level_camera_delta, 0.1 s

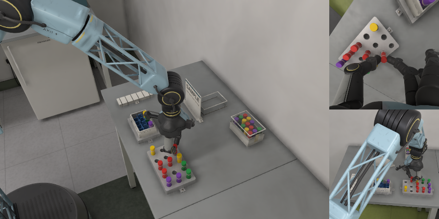R -7 831 695, 2 100 5, 38 -6 93, 13, tips 0 -20 176, 30 113 167, 0 16 178, -30 113 166. Base. Camera 910, -4 68 73, 100 5 0

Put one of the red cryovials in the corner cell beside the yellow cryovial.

R498463501500500500487t500507498i500492505m500488496r500492505
